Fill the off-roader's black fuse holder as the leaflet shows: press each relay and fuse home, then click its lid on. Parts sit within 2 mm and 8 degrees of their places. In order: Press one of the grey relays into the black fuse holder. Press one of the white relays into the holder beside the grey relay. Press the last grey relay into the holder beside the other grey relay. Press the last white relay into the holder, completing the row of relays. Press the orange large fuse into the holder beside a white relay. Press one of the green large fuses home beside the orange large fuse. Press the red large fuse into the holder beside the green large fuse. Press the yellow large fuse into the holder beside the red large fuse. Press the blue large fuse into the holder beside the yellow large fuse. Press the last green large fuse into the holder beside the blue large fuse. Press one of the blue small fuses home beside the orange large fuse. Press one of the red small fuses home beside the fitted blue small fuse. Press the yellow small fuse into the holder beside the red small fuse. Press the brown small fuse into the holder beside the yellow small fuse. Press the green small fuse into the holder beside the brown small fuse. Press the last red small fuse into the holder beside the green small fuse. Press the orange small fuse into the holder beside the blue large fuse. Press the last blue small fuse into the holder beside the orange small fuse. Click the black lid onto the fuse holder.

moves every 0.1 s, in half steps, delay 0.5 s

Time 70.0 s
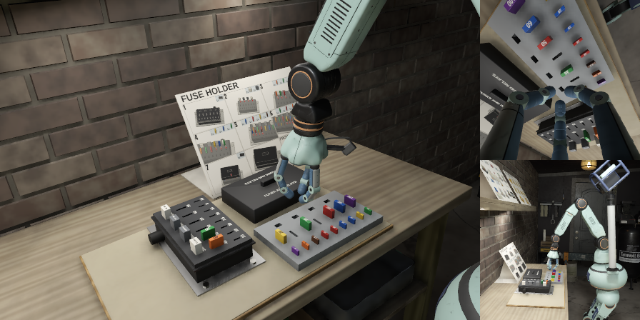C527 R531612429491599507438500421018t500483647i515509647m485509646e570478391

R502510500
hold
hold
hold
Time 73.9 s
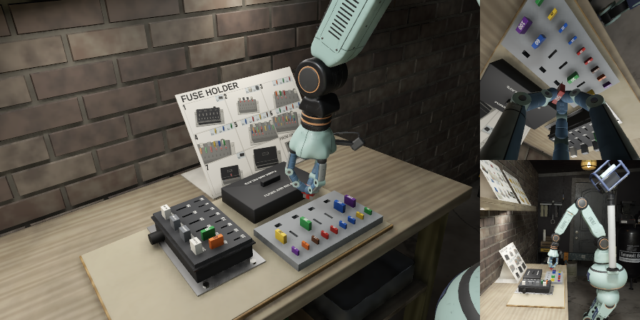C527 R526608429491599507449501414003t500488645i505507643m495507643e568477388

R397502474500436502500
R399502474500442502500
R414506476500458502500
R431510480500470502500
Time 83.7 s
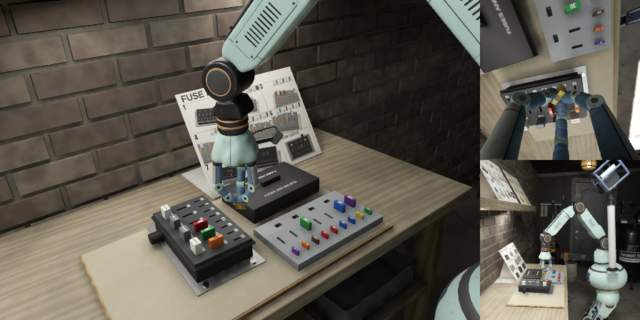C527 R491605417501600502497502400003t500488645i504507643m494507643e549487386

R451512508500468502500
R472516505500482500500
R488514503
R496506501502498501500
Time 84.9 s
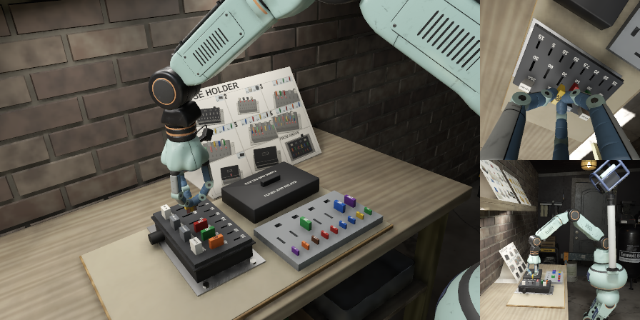C527 R468609421498600503556504417003t500488645i504507643m494507643e536501389

R501516498
R500514500
R500514500
R500516500i475481476
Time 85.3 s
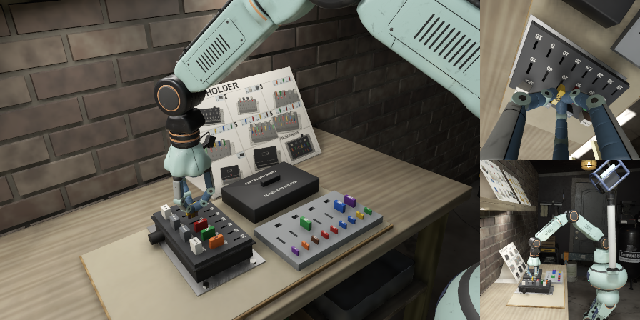C527 R468613422496600501556503417003t500488645i504507643m494507643e536502390

R500520500
R500522500
R500526500
hold
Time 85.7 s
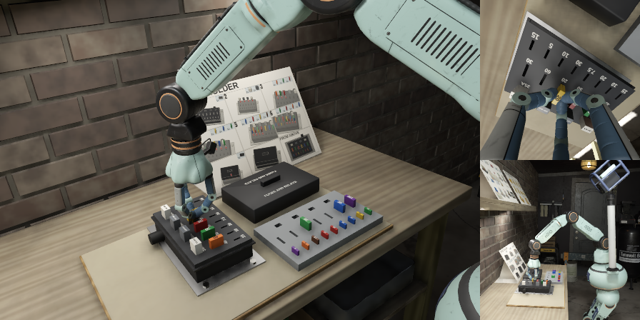C527 R469617422496600501556503417003t500488645i504507643m494507643e535504391

hold
R500506500
R500496500
R500494500
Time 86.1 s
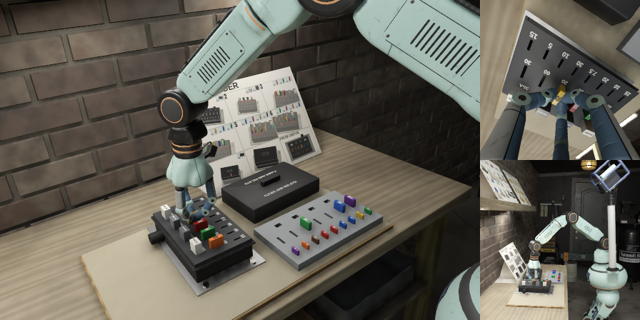C527 R469619422496600501556503417003t500488645i504507643m494507643e534506391

hold
hold
R500500500
hold
hold
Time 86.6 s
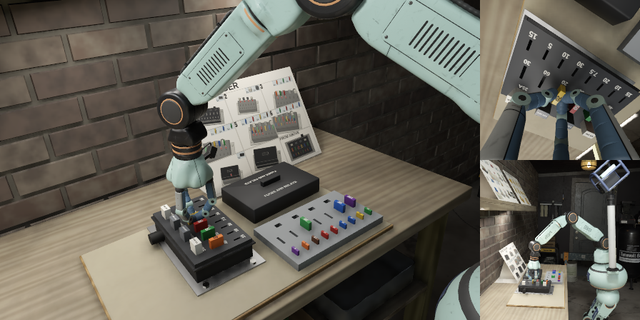C527 R469619422496600501556503417003t500488645i504507643m494507643e534505391

hold
Rt500517491i484487487m516488487
Rt500503498i497498498m503498498
Rt500498500i502501500m498501500
hold
R500494500
R500476500
R513462501500504500500
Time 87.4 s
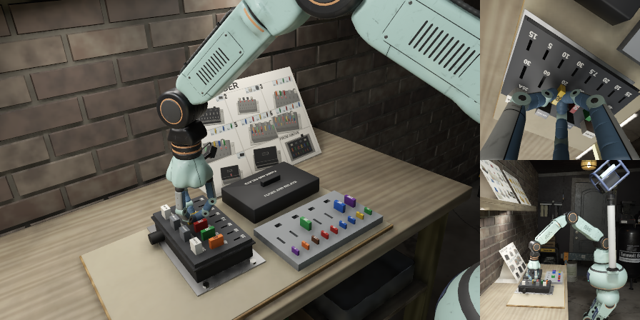C527 R469619422496600501556503417004t500488645i504507643m494507643e534505391

R541462506500514500500i502500501m499499501
R570472515498526500500t500499501i504500502m497500502
R596484521498540500500t500498501i506500502m495500502
R609494524498552500500t500497501i506500502m495501502
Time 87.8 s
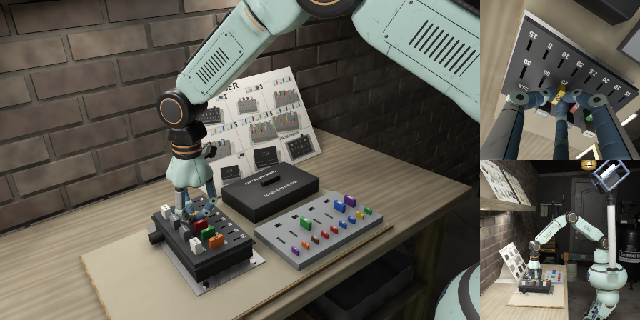C527 R469618422496600501556503417009t500485645i507509643m492509643e535504391

R611500524499560502500
R609500522499562502500
R606500521499564502500i502500501
R604500521499564502500m499500501
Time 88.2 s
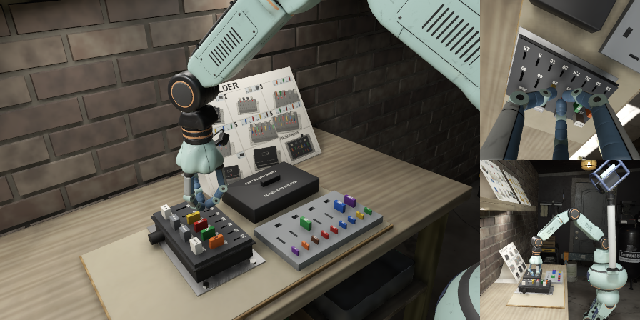C527 R477611423496600501547503412010t500486645i508509644m491508644e541497391

R604500521499564502500
R604502521499564502500
R606506521500564502500
R604512521500560500500
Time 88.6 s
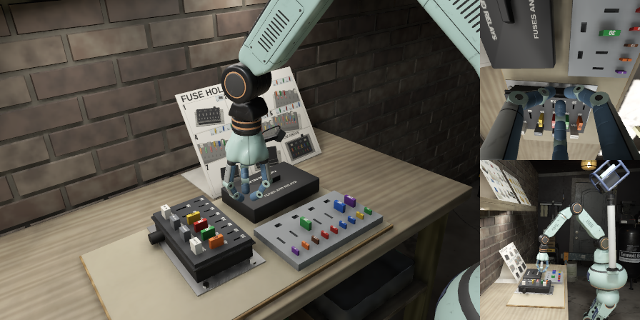C527 R501610429494600502505502400017t500483646i514508646m486509646e555487392

R596520519500550500500
R582528516502540500500
R563534513502530500500
R544536510502522500500
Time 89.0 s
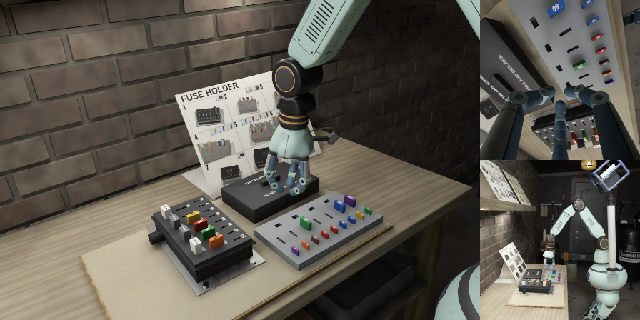C527 R527611434492600505451500413018t500483646i515508646m485509647e569479393

R522532505500512500500
R509522502500504500500
R502512500
hold
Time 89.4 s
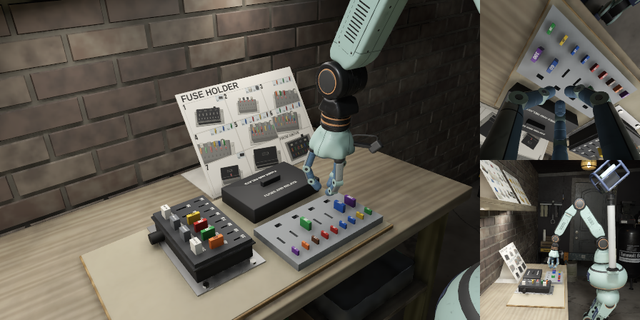C527 R547616438493599508423500436018t500483646i515508646m485509647e575479397

hold
R500510500t500496501i503502501m497502500
R502522500
R502524501t500497500i503502500
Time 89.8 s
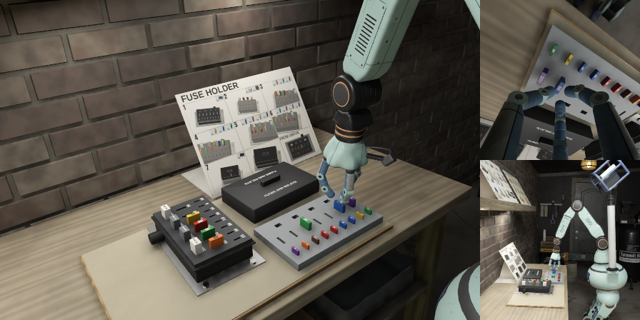C527 R551622439494599508418500442018t500483646i515508646m485509647e574482401

R500518502
R500510500m499500500
hold
hold
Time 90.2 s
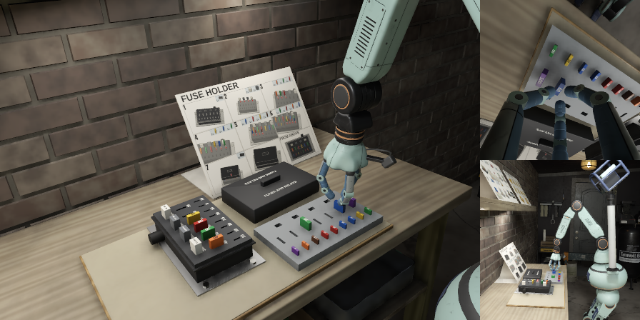C527 R551623439494599508419500442020t500482646i515509647m485509647e574482401

Rt500504500i496498500m505497500
hold
Rt500504500i496498500m505497500
Rt500504500i495497500m505497500
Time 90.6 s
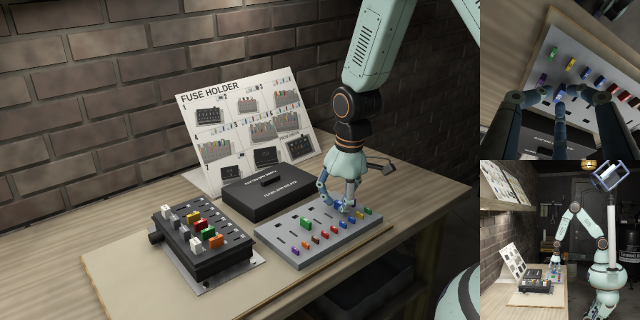C527 R552627439494599508419500442026t500479646i518510647m482511647e573485404

Rt500504500m505497500
Rt500500501i495497500m505497500
Rt500499500i495497500m500500499
Ri495496500m499500499
Ri494496499
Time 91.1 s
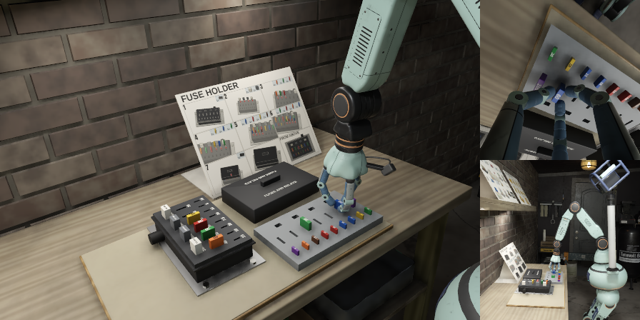C527 R552627439494599508419500442017t500483646i515508647m487508647e573485404

Ri494496499
Rt500513494i485491490m514491492
Rt500524487i474484477m527484480
Rt500531480i468479466m533481469
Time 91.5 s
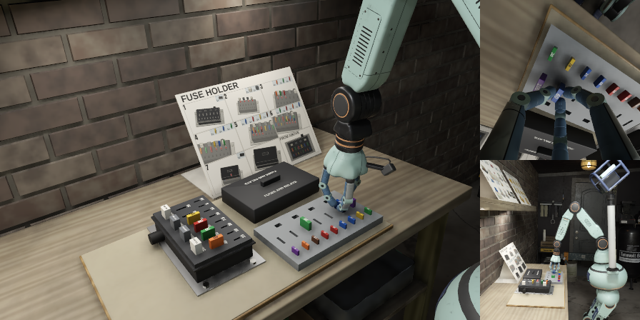C527 R552626439494599508419500442012t500483647i510506648m490507647e573485404

R500500500t500529481i470480468m531481471
Ri470479468m531481471
hold
hold
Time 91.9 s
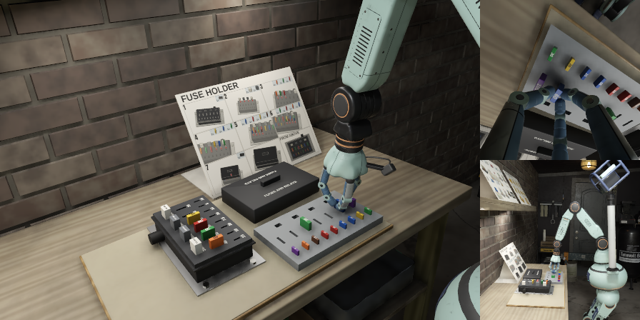C527 R552627439494599508419500442005t500484646i504505646m492505645e573485404

hold
R500496500
R500482500
R498464500
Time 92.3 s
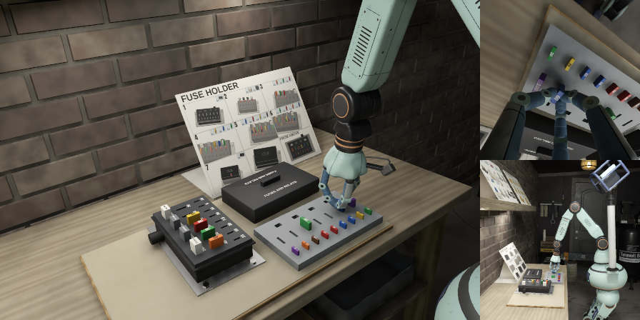C527 R551627439494599508419500442003t500487645i503506645m493505645e572485404

R481446499502490500500
R458434496502476500500
R428438491500462498500
R402448488500452498500
R388462489500444500500
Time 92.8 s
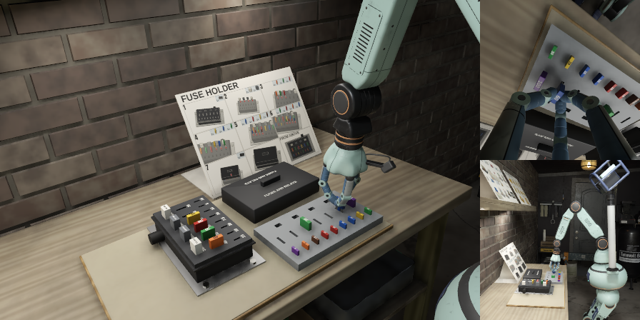C527 R551624439494599508419500442003t500487645i503506645m493505645e573484403

R386476488500438500500
R385486486500436500500
R386494488500436500500
R386498488500436502500
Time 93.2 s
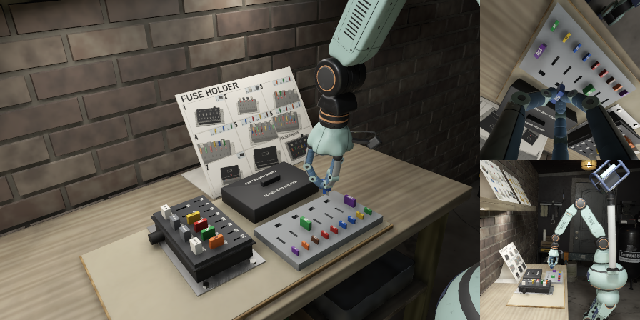C527 R536609437493599508437501422003t500487645i503506645m493505645e573477392

R386500488500434502500
R384502488500434502500
R382502489500438502500
R387502487500448502500
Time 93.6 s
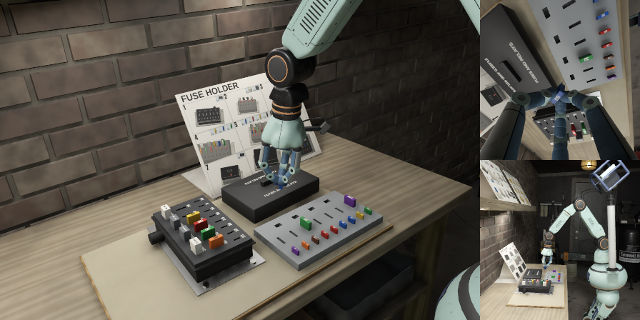C527 R511605434491600504480502402003t500487645i503506645m493505645e562482392

R400502488500458502500
R419506491500468502500
R436510493500478502500
R458514496500488502500
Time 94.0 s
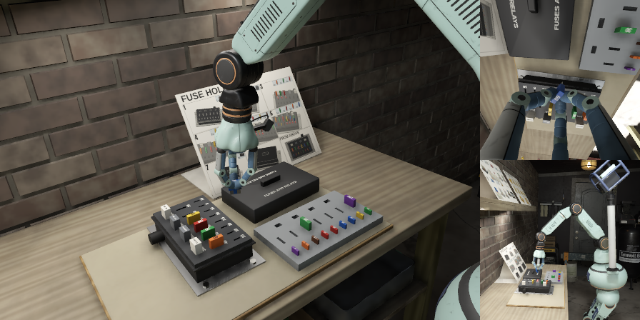C527 R485605431490600499530502405003t500487645i503506645m493505645e549491393

R479516497500494502500
R494512500
R498502500
hold
